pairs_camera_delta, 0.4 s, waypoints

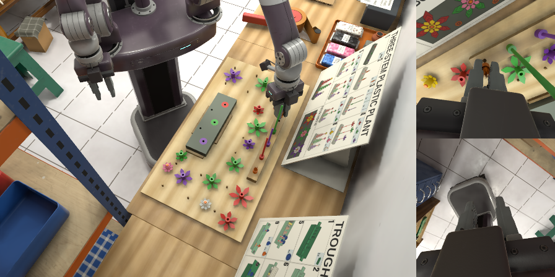R -308 -137 936, 5 62 79, -97 23 -12, 32. L 226 -80 971, 7 61 79, -91 36 -20, 12. Camera 873, -1 -50 -87

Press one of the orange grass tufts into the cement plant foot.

R: position x=+0 y=+0 z=+0 rotation rx=+0.0 ry=+0.0 rz=+0.0 | L: position x=-44 y=-27 z=-30 rotation rx=+0.2 ry=-0.1 rz=+0.1 grip=-12
